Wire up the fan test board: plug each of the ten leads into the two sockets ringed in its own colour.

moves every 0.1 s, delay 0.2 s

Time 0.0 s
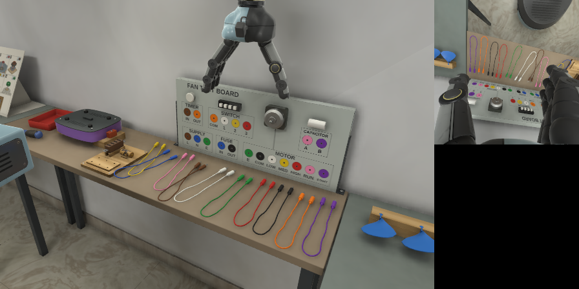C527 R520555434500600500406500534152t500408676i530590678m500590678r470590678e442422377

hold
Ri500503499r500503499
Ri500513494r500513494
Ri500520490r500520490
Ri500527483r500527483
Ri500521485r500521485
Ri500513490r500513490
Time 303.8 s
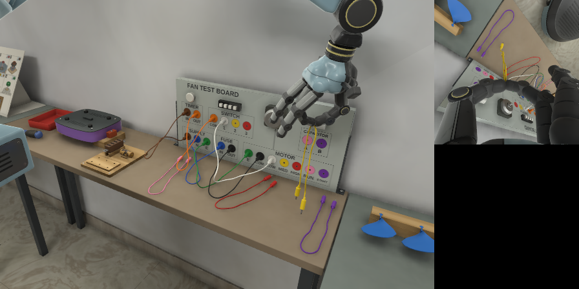C527 R563579431490598517402493482000t500488659i530593677m500505662r470594677e466459416

R475521493497500500500
R474522493
R472524492498500500500
R471526491
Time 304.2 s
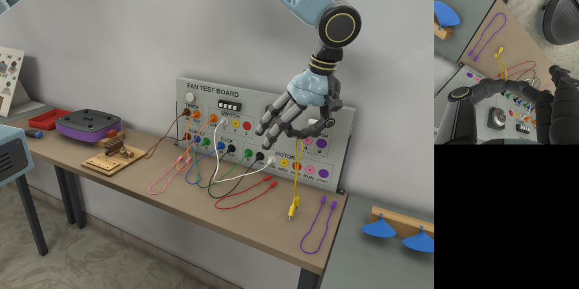C527 R554586428490599513402492482000t500488659i530595677m500505662r470595677e462457418

R469529491
R468531491
R468533491
R468533491t500513492m500479485
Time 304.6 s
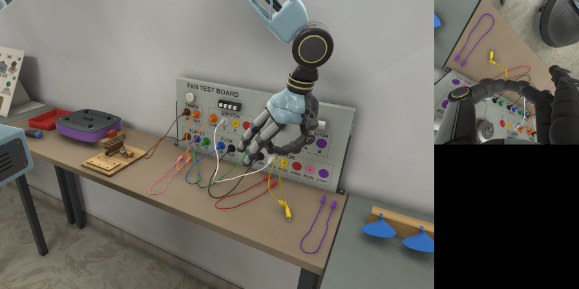C527 R542597425490599512402492482000t500488659i530595677m500505662r470595677e459456420

R468533491t500512492m500481486e503502499
R469534491t500514491m500478484e505503498
R470535491t500516489m500475481e507506499
R470535492t500515490i500499500m500476482r500499500e508508499
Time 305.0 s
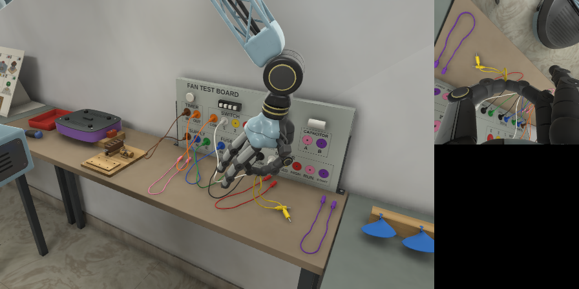C527 R528613421490599512402492482000t500488659i530595677m500505662r470595677e460456420

R470535492m500475481e510509498
R470535491t500517488m500473478e512510496
R471534491t500519486i500501500m500470475r500501500e514511495
R473532492t500521485m500468472e515512493
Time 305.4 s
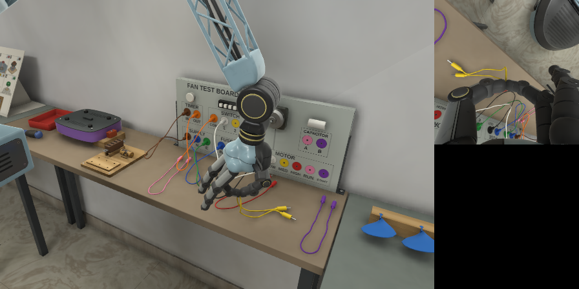C527 R517625418490599512402492482000t500488659i530593677m500505662r470594677e463459420

R478527493e514511493
R484522495e512510493
R487519496t500519486i500499500m500470475r500499500e512510494
R488519497t500516489i500498500m500474480r500498500e512510493
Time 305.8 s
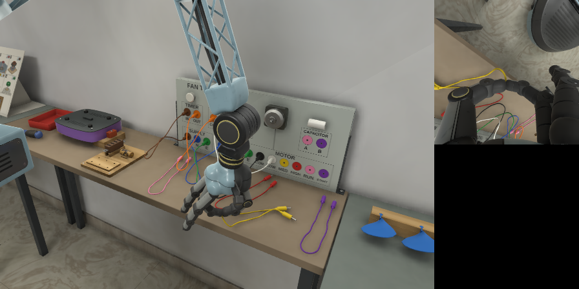C527 R506639414490599512402492482000t500488659i530595677m500505662r470595677e468463417

R488518497t500513492i500496501m500479485r500496501e512510492
R489517497t500511493m500482487e512510492
R493510498t500503496i500507497m500492492r500507497e508506495
Rt500489499i500521489m500512497r500521489e503502498
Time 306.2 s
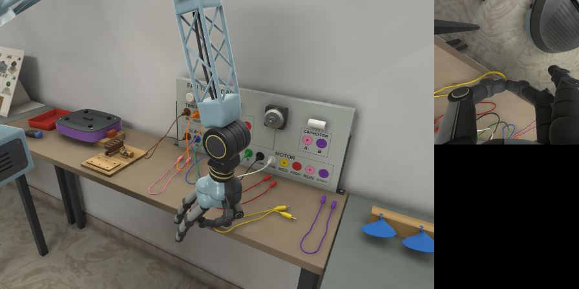C527 R501647413490599512402492482000t500488659i530592677m500505662r470592677e473468414

Rt500478500i500530482m500526498r500530482
Rt500477502i500523485m500528501r500523485
R500500500i500514490m500518501r500514489
Rt500493501
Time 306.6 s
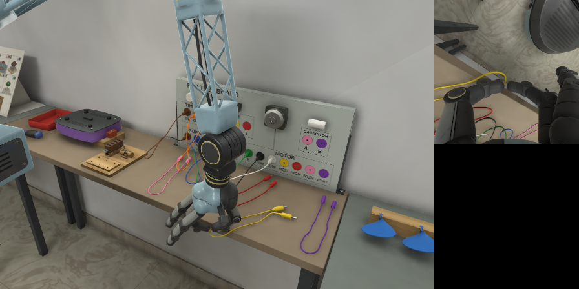C527 R499649412490599512402492482013t500479658i530611668m500516659r470611668e475469413

Ri500502498r500502498
R500498500t500499500r500503497
R500492500t500500499i500502498
R500485500
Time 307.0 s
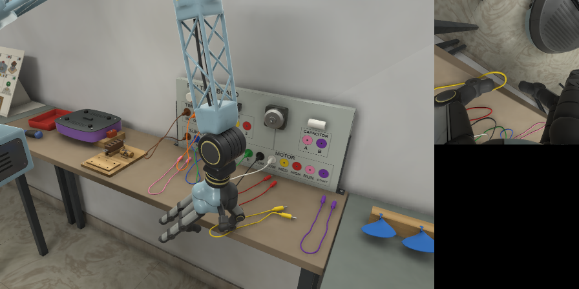C527 R499649412490599512402492482046t500464659i530623658m500533660r470622659e475469413

R500481500
R501481500502502501500i500502498m500498500r500502498
R504478501505505502500t500499501m500499500
R506475501508509503500t500504499i500501499m500492497r500501499e500481475
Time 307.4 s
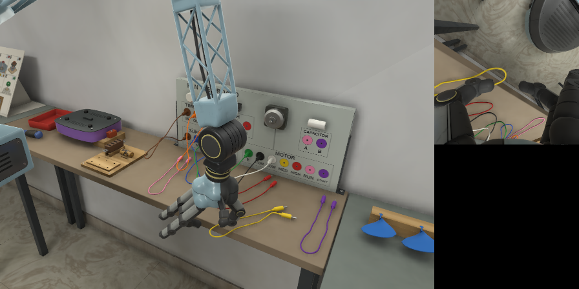C527 R499644412490599512402492482046t500464658i530623659m500534660r470622659e472465414

R508472502509511503500t500500499i500503497m500499500r500503497e502480469
R508473502510511502500t500503499m500500501e502481468
R508477502510510502500i500505496r500505496
R505482502508508502500
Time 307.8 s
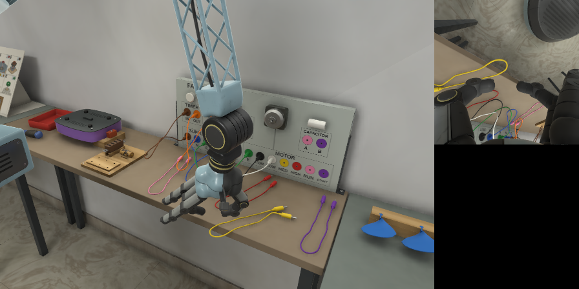C527 R501634413489597522401490492040t500466658i530621660m500529659r470621660e471458406

R503489501505504501500i500503497r500503497
R501496500
hold
hold
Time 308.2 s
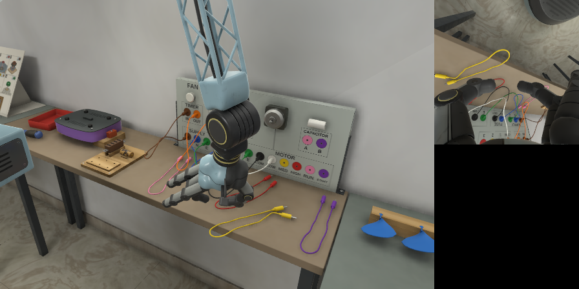C527 R504626414490594533401489502040t500467658i530625657m500531660r470625657e471452397

hold
R505499502501507500500t500502500m500498499
R510498504503514500500t500505500m500495499
R513497505504518500500m500495500
